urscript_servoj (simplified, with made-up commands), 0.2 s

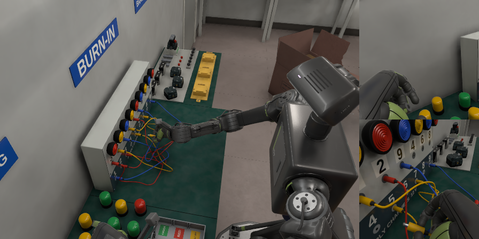R joints 40 23 -47 98 -9 -102 128, 591 -207 106, 64 9 -77, 16 -99 2, 0, tips 18 36 106, 19 56 108, 7 45 62, -10 42 56, -22 41 51. L joints 60 72 -56 97 95 -36 17, 563 303 238, 23 -51 -83, -95 8 -31, 10, tips 18 -30 106, 18 -65 108, 6 -44 74, -10 -40 67, -21 -39 59. Torso joints 403. Base. Camera 294 647 1030, 15 -73 -67, -98 -20 1
right: servoj([0.7045, 0.3995, -0.8150, 1.7137, -0.1624, -1.7719, 2.2372])
right: rq_move(255)
right: set_thumb([0.018, 0.036, 0.106])
right: set_index([0.019, 0.056, 0.108])
right: set_middle([0.007, 0.045, 0.062])
right: set_ring([-0.010, 0.042, 0.056])
right: set_little([-0.022, 0.041, 0.051])
left: servoj([1.0484, 1.2549, -0.9790, 1.7017, 1.6576, -0.6241, 0.2897])
left: rq_move(229)
left: set_thumb([0.018, -0.030, 0.106])
left: set_index([0.018, -0.065, 0.108])
left: set_middle([0.006, -0.044, 0.074])
left: set_ring([-0.010, -0.040, 0.067])
left: set_little([-0.021, -0.039, 0.059])
set_torso([0.403])
set_base([0.000, 0.000, 0.0000])

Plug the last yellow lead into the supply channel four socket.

right: servoj([0.7115, 0.3404, -0.8242, 1.6307, -0.2373, -1.7859, 2.3382])
right: set_thumb([0.020, 0.051, 0.097])
right: set_index([0.022, 0.041, 0.097])
right: set_ring([-0.010, 0.043, 0.056])
right: set_little([-0.021, 0.041, 0.052])
left: servoj([1.0468, 1.2547, -0.9797, 1.7017, 1.6576, -0.6219, 0.2889])
left: set_ring([-0.010, -0.040, 0.066])
left: set_little([-0.022, -0.039, 0.059])
set_base([0.000, 0.000, 0.0001])
